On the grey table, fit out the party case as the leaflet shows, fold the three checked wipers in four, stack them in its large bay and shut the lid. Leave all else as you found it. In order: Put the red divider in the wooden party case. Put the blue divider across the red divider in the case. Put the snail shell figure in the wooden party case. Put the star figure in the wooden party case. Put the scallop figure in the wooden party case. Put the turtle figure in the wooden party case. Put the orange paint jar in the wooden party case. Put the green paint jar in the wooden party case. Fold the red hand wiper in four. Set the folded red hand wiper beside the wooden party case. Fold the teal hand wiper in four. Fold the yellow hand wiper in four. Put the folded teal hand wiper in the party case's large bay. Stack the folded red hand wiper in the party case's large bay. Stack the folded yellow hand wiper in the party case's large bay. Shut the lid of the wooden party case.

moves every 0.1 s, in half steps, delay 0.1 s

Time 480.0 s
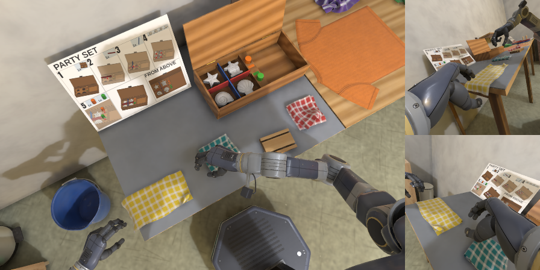C572 R500706289455588482419469550029t515525624i523569625m506569625r490540566l479539560e608715289 L428729238554570547484563424059t515490624i524416625m507416625r490460566l478461559e466703172

R529482545501476491500 L498504513504512513500t500503500i500497500m499497500
R529482545501476489500 L500506515507512510500t500503500i500497500m500497500
R529482545501476489500e515458541 L503506516509510510500t500503500i500497500m500497500
R530484541500476494500e515462533 L504506518509510510500t500503500i500497500m500497500
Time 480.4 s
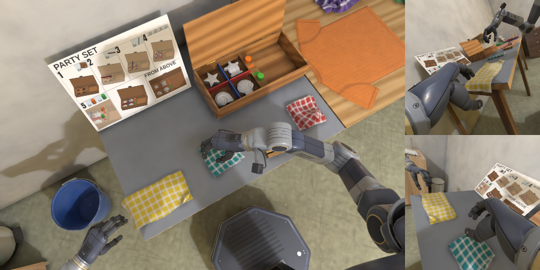C572 R506702299466591476410475535029t515525624i523569625m506569625r490540566l479539560e612708298 L427731241551573545471564429066t515494624i524413625m506413625r490460566l478461559e461700177

R532488534501476496500 L506508519507510508500t500503500i500497500m500497500
R534490529501476497500 L506508519507510508500t500503500
R534490523501476497500 L507508521509510508500t500503500i500497500m500497500
R536492520501476497500 L509508520509512510500
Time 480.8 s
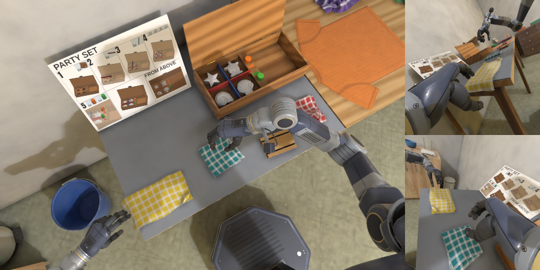C572 R513700306474592471404478518029t515525624i523569625m506569625r490540566l479539560e615701304 L428733245550574545462566435073t515497624i524410625m506409625r490460566l478461559e459699182

R536494520502474499500 L509508520507512510500t500503500i500497500m500497500
R538494519502474499500 L507508521507510508500
R537494518502476499500 L507508521509510508500t500503500i500497500m500497500
R533494517502478499500 L508508518509510508500
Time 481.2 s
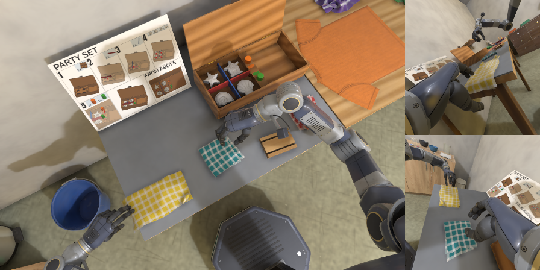C572 R521699311480593468402479499029t515525624i523569625m506569625r490540566l479539560e617699306 L429735250549574546453567443079t515500624i524406625m506406625r490460566l478461559e457697188

R528494514502480499500 L507506515506508506500t500502500i500498500m500498500
R522496510501486497500 L506504511504506505500
R515498508501490497500 L504502507503504503500
R509498503500494500500
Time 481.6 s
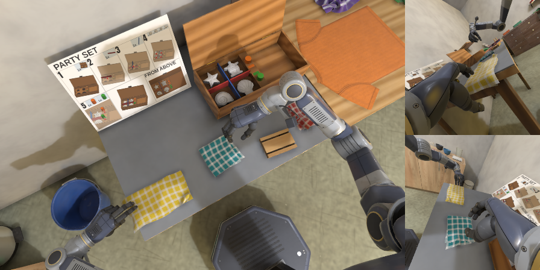C572 R526698313485593467403480486029t515525624i523569625m506569625r490540566l479539560e617696307 L429737253549574547447567449084t515503624i524404625m506404625r490460566l478461559e455695193

L502498499501500502500
hold
hold
L511500503499500498500
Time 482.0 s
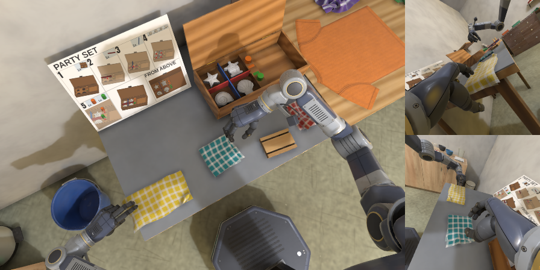C572 R527698314486593466403479484029t515525624i523569625m506569625r490540566l479539560e617696308 L429737253548574547446567449084t515503624i524404625m506404625r490460566l478461559e455695194

L519502508501500497500
L522502510503500497500
L521500508503500497500
L521500508
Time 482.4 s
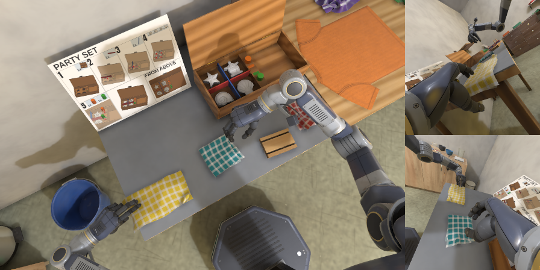C572 R527698314486593466403479484029t515525624i523569625m506569625r490540566l479539560e617696308 L433737255550573548447569450084t515503624i524404625m506404625r490460566l478461559e457698193

L521500508502500499500e508512487
L519498508
L519498508t500499500i500501500m500501500
L512494505499500503500t501494501i500503501m500503501r500500499l501500499
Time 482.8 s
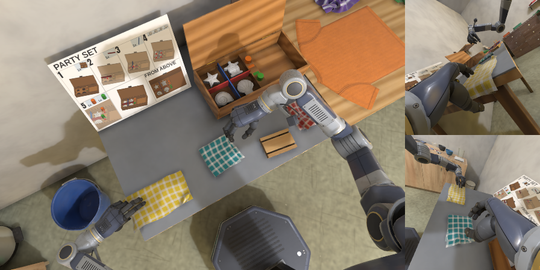C572 R527698314486593466403479484029t515525624i523569625m506569625r490540566l479539560e617696308 L437737257550572548447569451084t515503624i524404625m506404625r490460566l478461559e459701190

L504492501497500503500t500496500i500504500m500504500r499500500l501500500
L501492497497500503500t500496500i500502500m500502500
L501492497497500505500t500499500i500501500m500503500
L499494496497500505500t500498500i500501500
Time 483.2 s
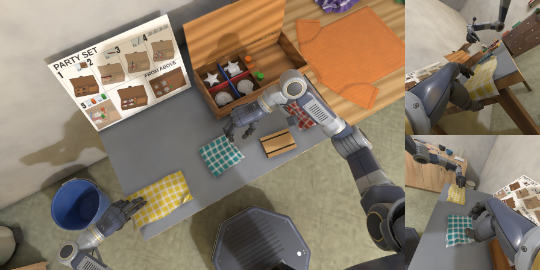C572 R527698314486593466403479484029t515525624i523569625m506569625r490540566l479539560e617696308 L437736258549574547446567450075t515498625i524408626m506407625r490460566l479461559e460702188

L497494497497500503500t500493500i500504500m500504500r500500498l500500499
L497492497497500503500t500496500m500504500r501500500l500500501
L497492497497500503500t500496500i500504500m500505500l500500501
L498494494497500503500i500504500r500500501
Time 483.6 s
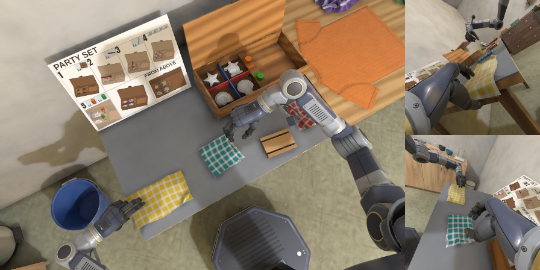C572 R527698314486593466403479484029t515525624i523569625m506569625r490540566l479539560e617696308 L436735257546576545444565448067t515493625i524411626m506412625r490460566l479461559e460701187

L498494494497500503500t500497500i500501500m500501500
L496492495497500503500t500492500i500503500m500503500r500499498l500500498
L496492495497500503500t500496500i500504500m500505500r500499500l501500500
L499494496497500503500t500497500m500505500
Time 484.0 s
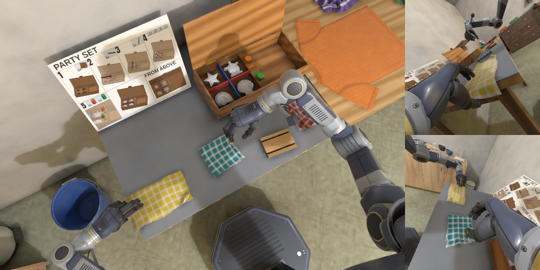C572 R527698314486593466403479484029t515525624i523569625m506569625r490540566l479539560e617696308 L435734256545578543443562446058t515488625i524414626m506416625r490460565l479461559e459700186

L501494497497500505500t500497500i500505500m500505500r500500501l500500501
L501494497497500505500i500505500m500504500
L501494497497500503500t500497500i500505500m500505500
L501494497497500503500t500496500i500505500m500504500
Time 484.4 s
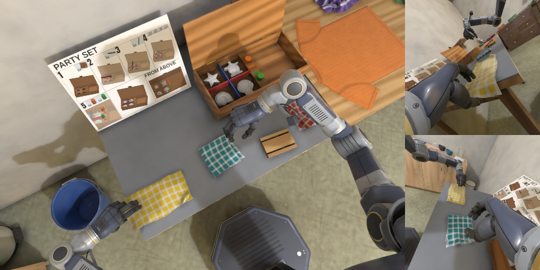C572 R527698314486593466403479484029t515525624i523569625m506569625r490540566l479539560e617696308 L435734255543581541441559445048t515485625i524421626m506422625r490459566l479461560e459700185

L501494497497500503500i500502500m500502500l500500499
Lt500498500i500502500m500501500
L502496499499500503500t500497499i500503499m500503499
L502498499t500499500i500501500m500501500l501500500
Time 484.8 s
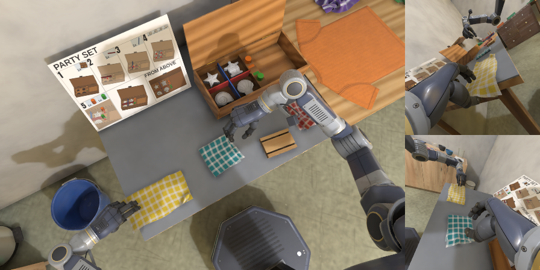C572 R527698314486593466403479484029t515525624i523569625m506569625r490540566l479539560e617696308 L434733255541582539440557444041t515481624i524425625m506426625r490459566l478461559e459700184

hold
Lt500499500i500502500m500501500
L502496499t500496500m500502500
L504494499497500503500t500497500i500503500m500503500
L504494499t500497500i500501500m500501500
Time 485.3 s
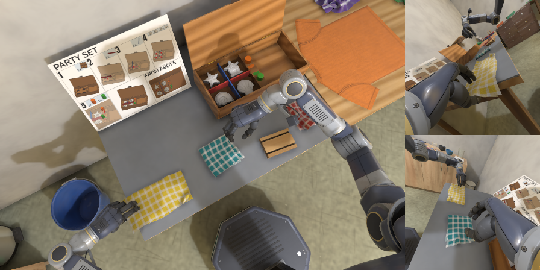C572 R527698314486593466403479484029t515525624i523569625m506569625r490540566l479539560e617696308 L434733255541583539440556444037t515479624i524427625m506427625r490459566l479461559e459700184

L504494499497500505500t500493499i500504500m500504499r500500498l500500499
L504494499496500506500t500499500i500502500m500501500r500501500l500500501
L503492497t500496500i500502500m500502500r500500499l500501500
L501486497503500497500t500500501i500502500m500502500r500500501l500500501
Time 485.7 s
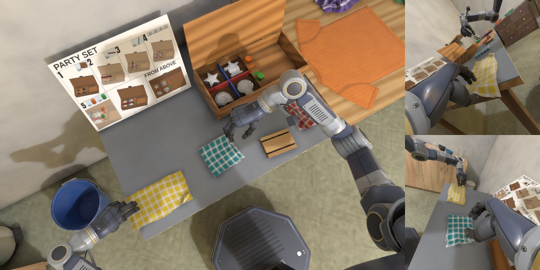C572 R527698314486593466403479484029t515525624i523569625m506569625r490540566l479539560e617696308 L434732255538585537438553442029t515474624i524430625m506430625r490460565l479461559e459700183

L499478496510500491500t500497500m500501500
L501478497513500488500t501491498i500505499m500504499r500500498l500499498
L504482499513500488500t500498499i500503500m500503500r499500500l501500500
L506490500510500491500t500498500i500501500m500501500l500501500
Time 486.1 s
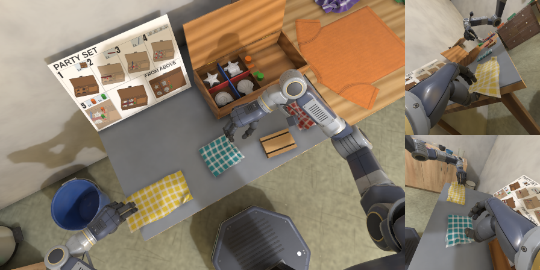C572 R527698314486593466403479484029t515525624i523569625m506569625r490540566l479539560e617696308 L434728255542581541441559445023t515471624i524433625m506432625r490460565l479461559e459699184

L506496500504500494500t500496499i500501500m500501500r500500499l500500499
L504500499t499502501m500501501r500500501l500500501
L501502497t500499500i500502500m500502500r501500500l501500500
L501502496t499501501m500502500r500500501l500500501
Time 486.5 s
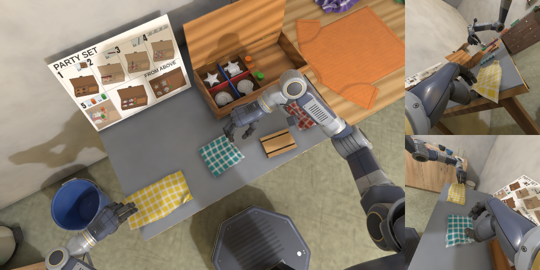C572 R527698314486593466403479484029t515525624i523569625m506569625r490540566l479539560e617696308 L435727255546577544444564447017t516467623i524435625m506434625r490460565l479461559e460700184

L501502496t500497500i500503500m500505500
L499502496t500497500i500504500
L499502496t500496500m500504500
Lt500497500i500504500m500505500
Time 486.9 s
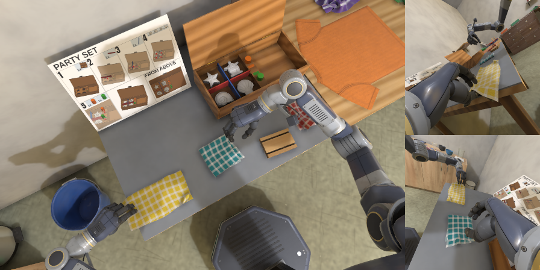C572 R527698314486593466403479484029t515525624i523569625m506569625r490540566l479539560e617696308 L434728254546577544444564447013t515466624i524438625m506439625r490460566l478461560e459700185

L501502497t500497500i500504500m500505500
Lt500497500i500504500m500505500
Lt500497500i500504500m500505500
L502498499t500496500i500504500m500505500
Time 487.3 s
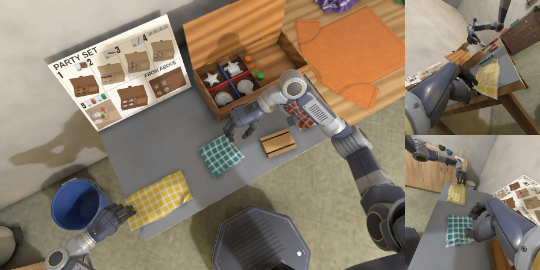C572 R527698314486593466403479484029t515525624i523569625m506569625r490540566l479539560e617696308 L434729254546577544444564448004t515463624i524443625m506445625r490460566l478461560e459700185

Lt500496500i500504500m500505500
Lt500496500i500505500m500505500
Lt500494500i500505500m500505500
Lt500493499i500506499m500505499
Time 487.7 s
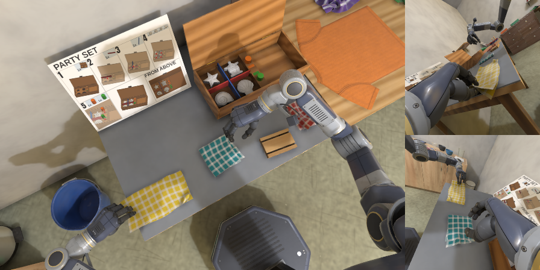C572 R527698314486593466403479484029t515525624i523569625m506569625r490540566l479539560e617696308 L434729254546577544444564447000t515461625i524447626m506449626r490460566l478461560e459700185

Lt500494498i499503499m500504498
Lt500487496i498506498m499508496r500500499l501500499
Lt501481493i497508497m499510494r500500497l501500497
Lt502479493m499511494
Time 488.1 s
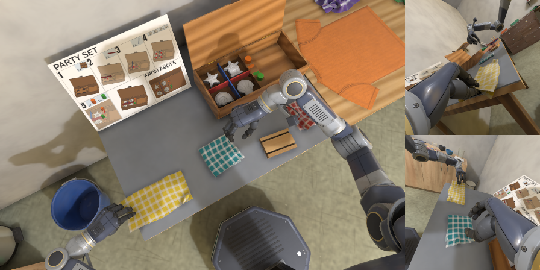C572 R527698314486593466403479484029t515525624i523569625m506569625r490540566l479539560e617696308 L434729254546577544444564447000t515462626i524450626m506450627r490460566l478461559e459700185

Li497508497r500500497l501500497
Lt501480493r500500497l501499498
Ll501499498
Lr500500497l500500498
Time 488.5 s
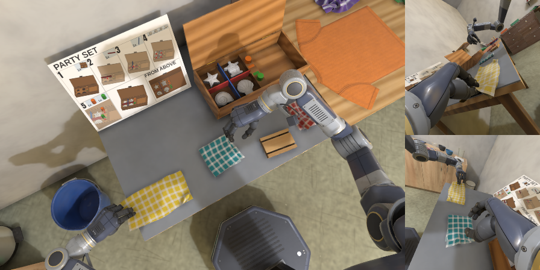C572 R527698314486593466403479484029t515525624i523569625m506569625r490540566l479539560e617696308 L434729254546577544444564447000t516461626i524449626m509450627r490460562l479461556e459700185

Ll500500498
L502496499r500499497l500500498
L506490500499500503500l500499498e499496490
L509482501496498508500r500499498e503498482
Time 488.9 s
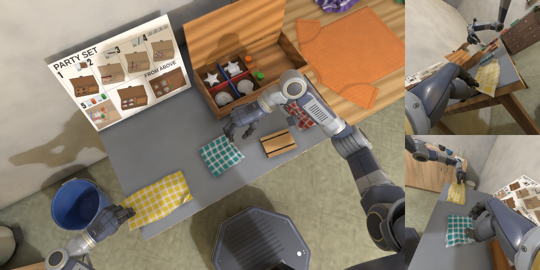C572 R527698314486593466403479484029t515525624i523569625m506569625r490540566l479539560e617696308 L434729254546577544444564447000t516461626i524449626m509450627r490460559l479460553e459700185

L514472504494498513500r500499499l500499499e506500479
L516466505492498515500l500499499
L517464507490500516500r499499499
L519466507491500518500r499499499
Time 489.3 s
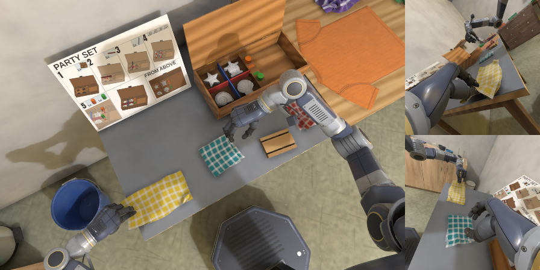C572 R527698314486593466403479484029t515525624i523569625m506569625r490540566l479539560e617695308 L436724255539582541440557444000t516461626i524449626m509450627r490459557l478459552e460700180

L522468510492500519500r500499499
L525470511492500521500r500499499
L527472512490500522500
L529474512490502522500
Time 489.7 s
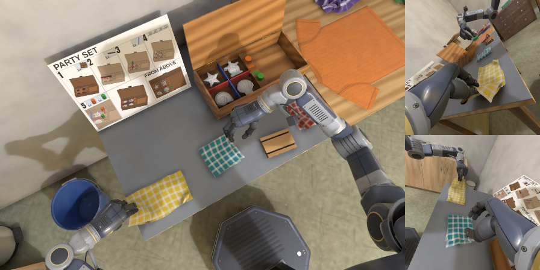C572 R527698314486593466403479484029t515525624i523569625m506569625r490540566l479539560e617695308 L440718257527590535432543441000t516461626i524449626m509450627r490458556l478458551e461699177

L531474511490502522500e491486490
L531476513490502522500e491484490
L532482515493502523500
L535486516493504523500
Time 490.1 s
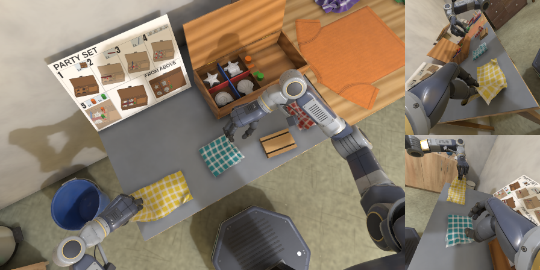C572 R527698314486593466403479484029t515525624i523569625m506569625r490540566l479539560e617696308 L445713259511595528426527439000t516461626i524449626m509450627r490457556l478458551e460697174

L536488516493504523500
L536490516491504524500
L536492516491504524500
L536496516493504523500
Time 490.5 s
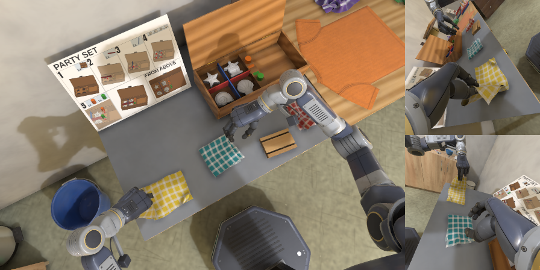C572 R527698314486593466403479484029t515525624i523569625m506569625r490540566l479539560e617696308 L453710263492598520420506440000t516461626i524449626m509450627r490457556l478458551e457694176

L535500516492504521500e485482513
L535504516493506519500e485480518
L532504515493506517500
L527504512494504514500
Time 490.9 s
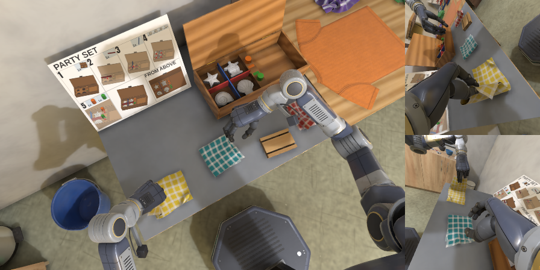C572 R527698314486593466403479484029t515525624i523569625m506569625r490540566l479539560e617696308 L458711266479597516419492443000t516461626i523449626m509450627r490457556l478458551e455691178

L519504508497504509500
L514502506498504507500
hold
hold
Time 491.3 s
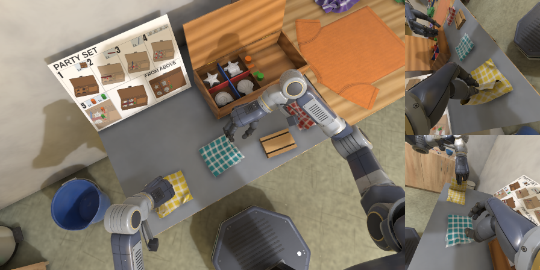C572 R527698314486593466403479484029t515525624i523569625m506569625r490540566l479539560e617696308 L462711268472595513418483445000t516461626i523449626m509450627r490457556l478458551e453689181

hold
hold
hold
hold
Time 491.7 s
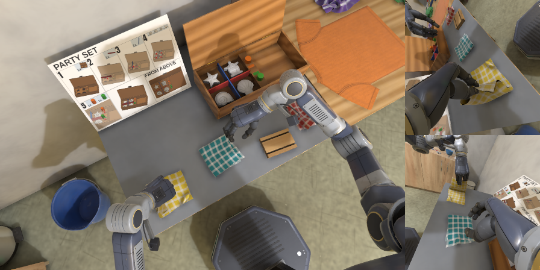C572 R527698314486593466403479484029t515525624i523569625m506569625r490540566l479539560e617696308 L463711269471595513418483446000t516461626i523449626m509450627r490457556l478458551e453689181

hold
hold
hold
L507502502497500503500
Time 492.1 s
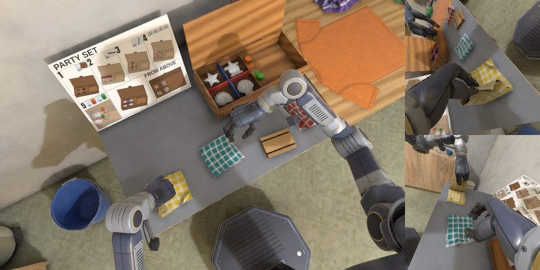C572 R527698314486593466403479484029t515525624i523569625m506569625r490540566l479539560e617696308 L463711269471595513418483446000t516461626i523449626m509450627r490457556l478458551e453689181

L514506504496500506500
L519510508494500508500
L523512512493502511500
L525514513494502513500
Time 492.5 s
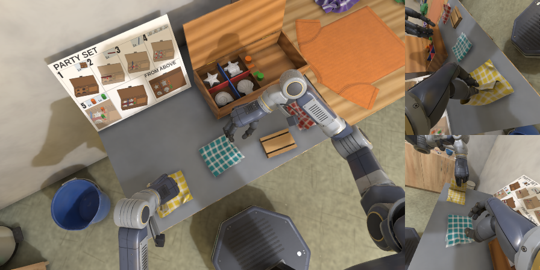C572 R527698314486593466403479484029t515525624i523569625m506569625r490540566l479539560e617696308 L465713270467594510419477447000t516461626i523449626m509450627r490457556l478458551e453688183

L525514513494502513500
L523514512493502511500
L522516510495500510500
L522518510495500510500
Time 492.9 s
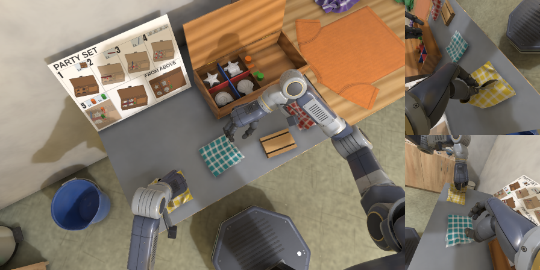C572 R527698314486593466403479484029t515525624i523569625m506569625r490540566l479539560e617696308 L470717273459591505420467449000t516461626i523449626m509450627r490457556l478458551e451687189

L520520510494502508500
L520520510494502508500e496492527
L520520510496502508500
L519520508496502508500
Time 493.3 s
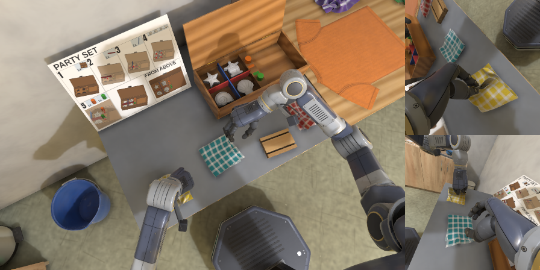C572 R527698314486593466403479484029t515525624i523569625m506569625r490540566l479539560e617695308 L474721275453588502422460451000t516461626i523449626m509450627r490457556l478458551e450686195

L517522507496500508500
L515518508496500508500
L514516506497500505500
L509512503499500503500
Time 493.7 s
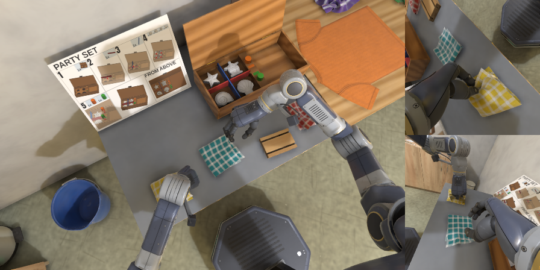C572 R527698314486593466403479484029t515525624i523569625m506569625r490540566l479539560e617695308 L477726277449586499424454453000t516461626i523449626m509450627r490457556l478458551e451686200

L507508502499500503500
L504504501
hold
hold
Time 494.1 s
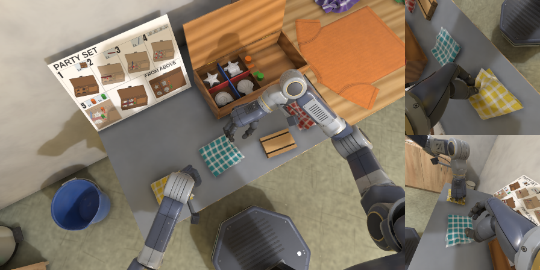C572 R527698314486593466403479484029t515525624i523569625m506569625r490540566l479539560e617695308 L478727278447585499425453454000t516461626i523449626m509450627r490457556l478458551e451686202

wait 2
L504498499
L509498501m497510494
Lt501485495i499505498m497507496r500501502l500501501
Lt500495497i500498499m498499497r500502506l500501503
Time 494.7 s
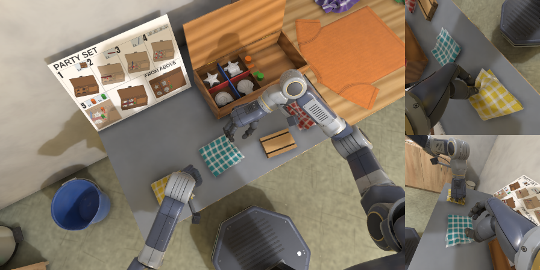C572 R527698314486593466403479484029t515525624i523569625m506569625r490540566l479539560e617695308 L479727278447585499425453453000t516461626i523449626m508450627r490457556l478458551e451687203

Lt500502498i501492500m499494498r500503506l501503506
Lt499503499i500492500m500494498r500501507l501502507
Lt499504500i500496500m500495500
Lt500505500i499497499m500495500r500499503
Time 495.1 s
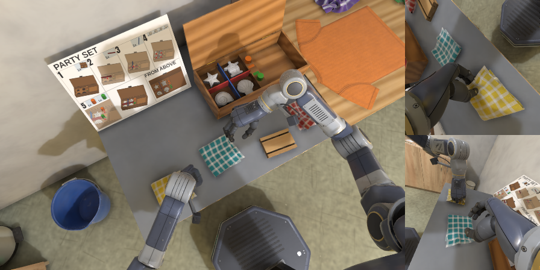C572 R527698314486593466403479484029t515525624i523569625m506569625r490540566l479539560e617695308 L479727278447585499425453453005t515462624i524442626m507444625r490460564l479461558e451687203

L501496497t500503500r500500502
Lt500504500i500497500m500496500
hold
L500498500t500505500i500496500m500496500
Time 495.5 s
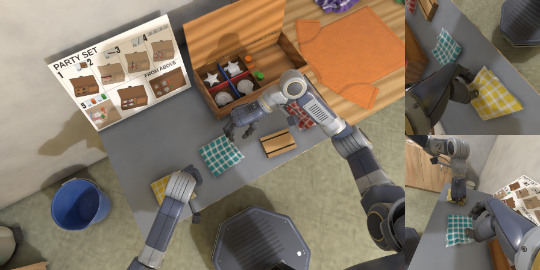C572 R527698314486593466403479484029t515525624i523569625m506569625r490540566l479539560e617695308 L479727278447585499425453453013t515467624i523439625m507439625r490460566l479461559e451686203

L500496500i500496500
hold
hold
Lt500503500i500497500m500497500
L501498497
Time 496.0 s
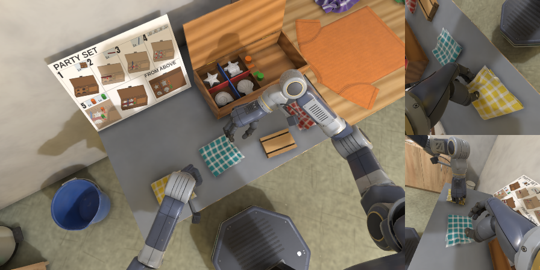C572 R527698314486593466403479484029t515525624i523569625m506569625r490540566l479539560e617695308 L479726278447585499425453453021t515471624i524435625m507436625r490460566l479461559e451686203

L504498499
L509496503
L517494507501500497500
L523490512503500495500
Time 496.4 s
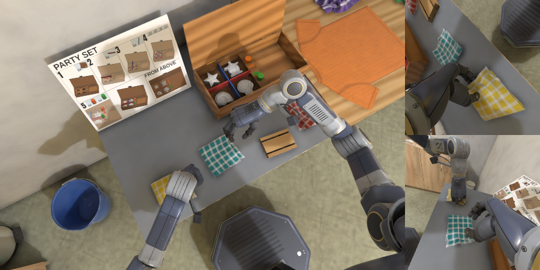C572 R527698314486593466403479484029t515525624i523569625m506569625r490540566l479539560e617695308 L481726279448585499425454453026t515473624i524433625m507433625r490460566l479461559e451686204

L526486515504498492500t500501500m500499500
L521474512503494489500
L513464506503492484500i500499500
L503460503505490484500e494490496
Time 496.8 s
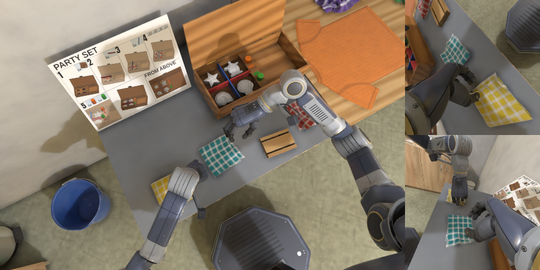C572 R527698314486593466403479484029t515525624i523569625m506569625r490540566l479539560e617695308 L485722282454589499423460450027t515474624i524433625m507432625r490460566l479461559e452686207

L495460497503490484500t500501500m500499500e493490492
L487460494504492486500
L480462490506494487500
L477462488506494487500
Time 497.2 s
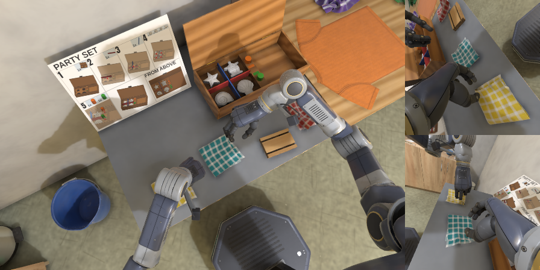C572 R527698314486593466403479484029t515525624i523569625m506569625r490540566l479539560e617696308 L483714281464593500422470444028t514475624i524432625m507431625r490460566l479461559e451685205

L479462486505494488500i500499500
L480466490505494490500
L482472491504496492500
L487480492502496493500
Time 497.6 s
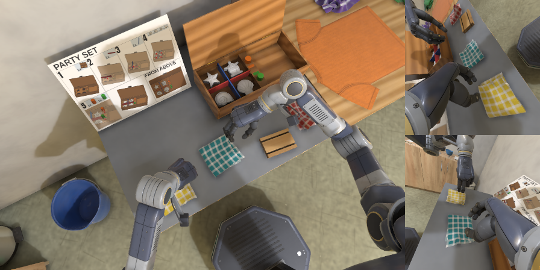C572 R527698314486593466403479484029t515525624i523569625m506569625r490540566l479539560e617696308 L479706279473596503423480440029t514475624i524431625m507431625r490460566l479461559e450685200

L492484494503498495500
hold
hold
hold
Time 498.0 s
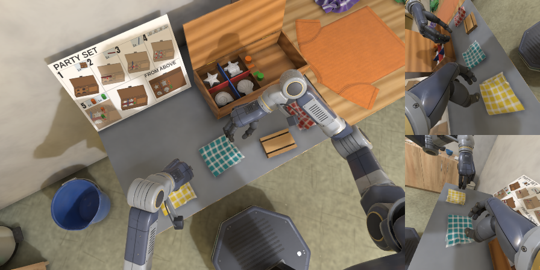C572 R527698314486593466403479484029t515525624i523569625m506569625r490540566l479539560e617696308 L477704278475597504423483439029t514475624i524431625m507431625r490460566l479461559e450685198

R494506496504498499500 L493498492499498498500
R486512490508494498500t500499500i500501500m500501500 L482496485501498496500
R476520485511488496500e482488508 L470494478502498493500
R469526481513484496500 L462494472502498493500
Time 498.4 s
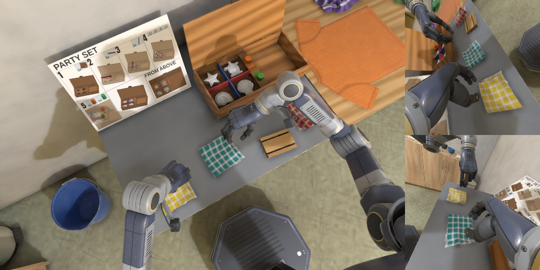C572 R525700313488594469404481480030t515524624i523569625m506569625r490540566l479539560e616695308 L475703276478597504423485438029t514475624i524431625m507431625r490460566l479461559e450686196

R464528480515484495500 L459494471501498491500e504504465
R466530479515484495500t500499500i500501500m500501500 L459494471501498491500e502502468
R466528479516484497500 L459494471502498493500e504504472
R466528479516484497500 L459494471502498493500e504506473
